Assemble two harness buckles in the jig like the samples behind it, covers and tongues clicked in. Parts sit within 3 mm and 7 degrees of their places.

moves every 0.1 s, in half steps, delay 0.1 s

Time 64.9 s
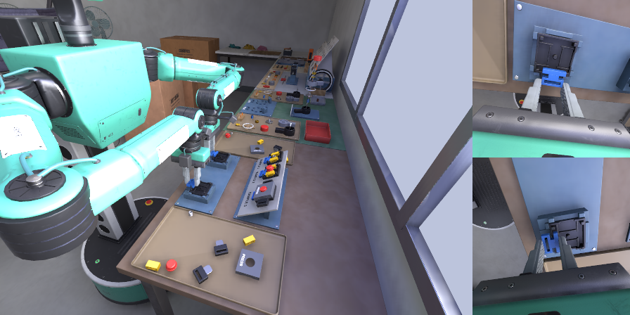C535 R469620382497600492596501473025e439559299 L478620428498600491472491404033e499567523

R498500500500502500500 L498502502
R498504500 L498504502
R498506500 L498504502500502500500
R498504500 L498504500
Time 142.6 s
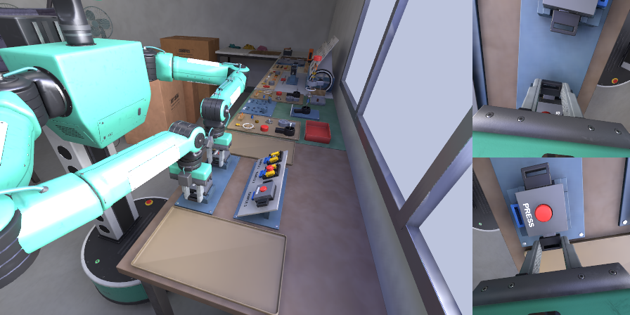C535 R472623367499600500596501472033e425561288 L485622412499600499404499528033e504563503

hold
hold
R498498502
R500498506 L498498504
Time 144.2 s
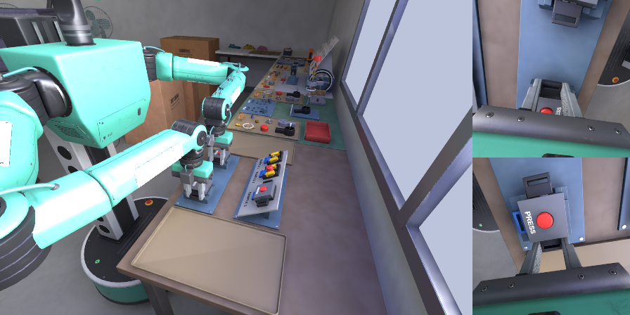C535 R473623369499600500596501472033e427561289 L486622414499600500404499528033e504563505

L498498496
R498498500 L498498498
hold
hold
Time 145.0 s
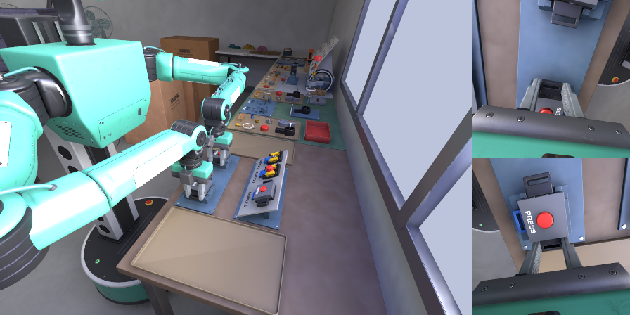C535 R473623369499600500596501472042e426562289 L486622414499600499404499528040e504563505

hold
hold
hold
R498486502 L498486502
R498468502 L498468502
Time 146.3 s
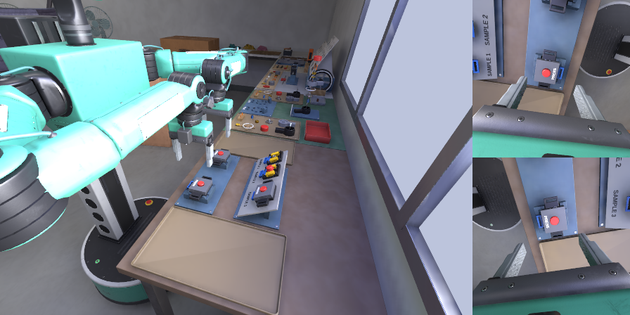C535 R473594380499600500596500472100e436547296 L486593425499600499404499528100e503548515

R497490514 L497488514
hold
R498498500
hold
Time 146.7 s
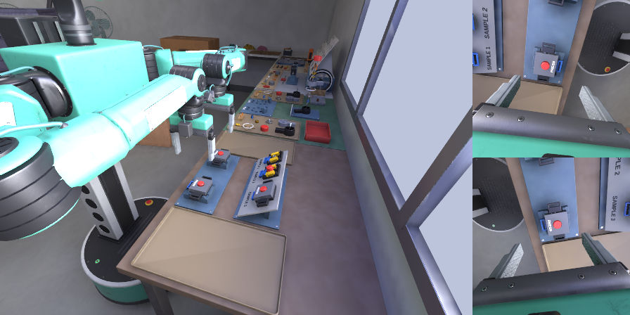C535 R473593382499600500596500472100e437546297 L485592426499600499404499528100e502547517

hold
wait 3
R498500498
hold
hold
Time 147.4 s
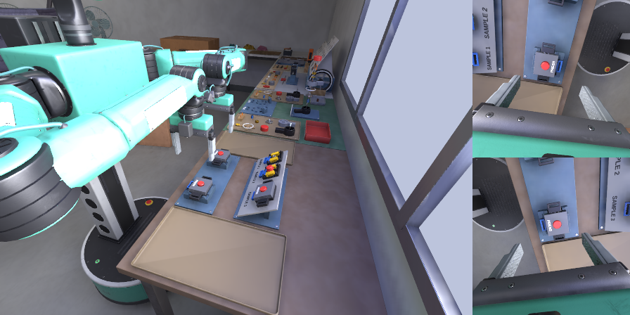C535 R473593382499600500596500472100e437546297 L486592426499600499404499528100e502547517

hold
hold
hold
hold
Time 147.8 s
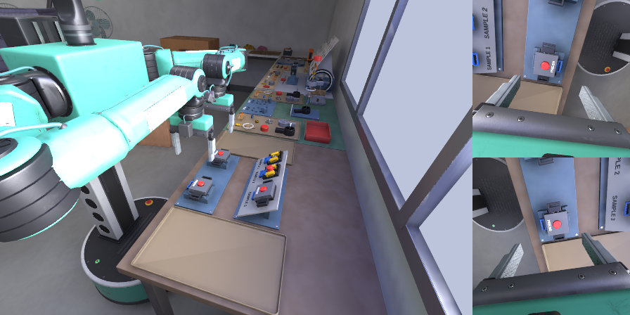C535 R473593382499600500596500472100e437546297 L485592426499600499404499528100e502547517

hold
hold
hold
hold
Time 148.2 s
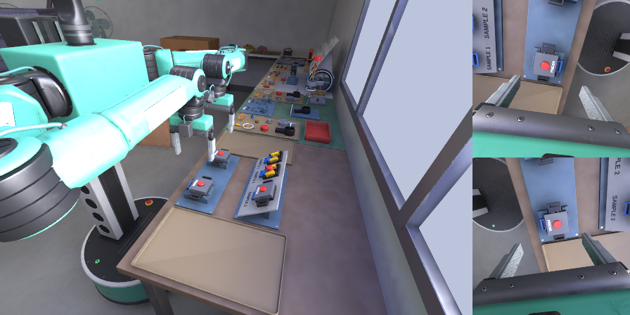C535 R473593382499600500596500472100e437546297 L485592426499600499404499528100e502547517

done
